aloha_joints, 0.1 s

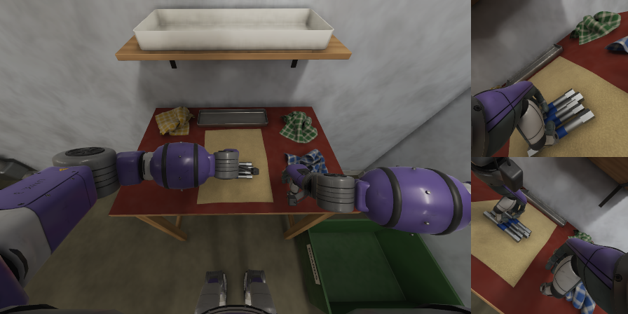R joints 65 66 -97 134 10 -64 85, 333 -182 62, 0 1 -100, 100 10 0, 28, tips 15 25 125, 21 69 125, 4 68 125, -13 69 121. L joints 67 25 -94 102 17 -76 89, 429 8 21, 0 0 -100, -100 2 0, 11, tips 17 -28 107, 17 -65 108, 7 -43 74, -10 -40 66. Torso joints 522. Base. Head 0 54. Camera 97 0 568, 58 0 -81, 0 -100 0
[1.167, 0.438, -1.643, 1.785, 0.293, -1.325, 1.553, 0.11, 0.017, -0.028, 0.107, 0.017, -0.065, 0.108, 0.007, -0.043, 0.074, -0.010, -0.040, 0.066, 1.127, 1.143, -1.695, 2.337, 0.177, -1.125, 1.482, 0.29, 0.015, 0.025, 0.125, 0.021, 0.069, 0.125, 0.004, 0.068, 0.125, -0.013, 0.069, 0.121, 0.522, 0.000, 0.000, 0.000, -0.001, 0.949]

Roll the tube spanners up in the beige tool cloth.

[1.183, 0.483, -1.644, 1.873, 0.305, -1.377, 1.576, 0.12, 0.017, -0.029, 0.107, 0.017, -0.065, 0.108, 0.007, -0.044, 0.073, -0.010, -0.040, 0.066, 1.112, 1.084, -1.690, 2.336, 0.165, -1.192, 1.513, 0.38, 0.015, 0.021, 0.125, 0.021, 0.072, 0.125, 0.004, 0.072, 0.125, -0.013, 0.072, 0.121, 0.522, 0.000, 0.000, 0.000, -0.002, 0.947]
